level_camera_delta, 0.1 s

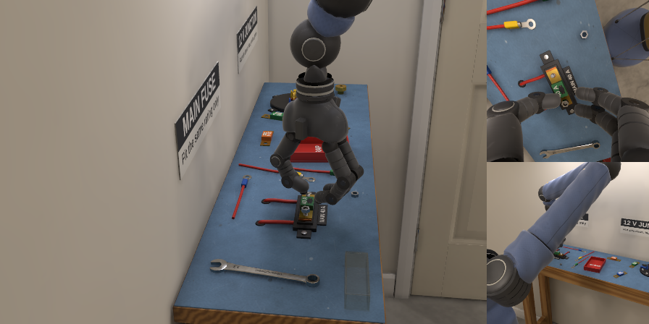R 105 500 886, 1 100 0, 81 -1 -58, 22, tips 0 -23 159, 15 21 160, -15 22 160. Camera 550, -1 44 90, 100 3 0

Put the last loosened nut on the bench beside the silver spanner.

R483507482500521501501t500499500i500500500m500500500
